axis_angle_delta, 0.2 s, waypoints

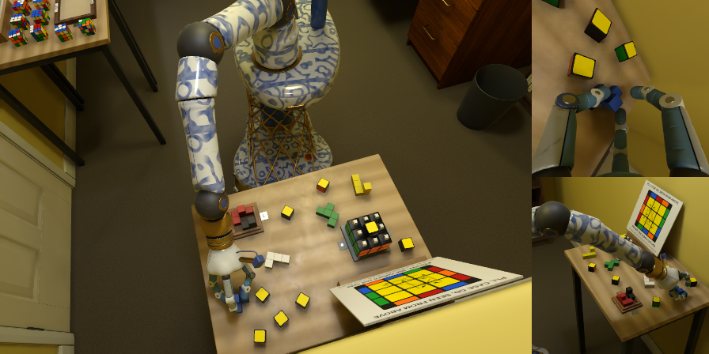R 773 -181 45, 71 5 -70, 41 -84 35, 35, tips 0 -25 147, 22 13 147, -22 13 147. Camera 899 -56 879, -47 -2 -88, 9 99 -7

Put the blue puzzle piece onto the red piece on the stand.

position: 0.1 0.0 -0.3; rotation: -0.54 -0.83 0.15 0.1; gripper: 3.5; index: 0.0 0.0 0.0; middle: 0.0 0.0 0.0
